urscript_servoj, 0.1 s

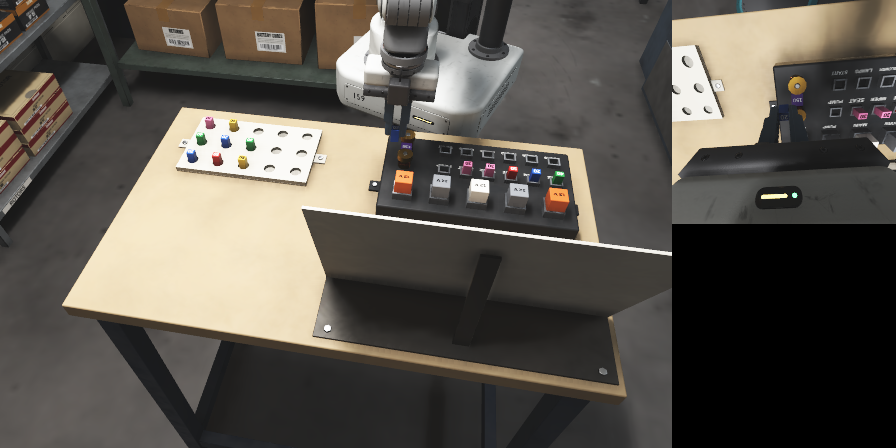R joints -25 3 135 -1 41 4, 363 140 113, 1 -1 -100, -38 93 -1, 13. Torso joints 483. Base. Camera 1002 433 679, -54 -36 -76, -53 85 -2
servoj([-0.4418, 0.0602, 2.3635, -0.0184, 0.7163, 0.0685])
rq_move(226)
set_torso([0.483])
set_base([0.000, 0.000, 0.0000])

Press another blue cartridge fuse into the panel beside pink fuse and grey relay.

servoj([-0.5774, 0.1002, 2.2905, -0.0063, 0.7492, 0.1947])
rq_move(255)
set_base([0.000, 0.000, -0.0001])
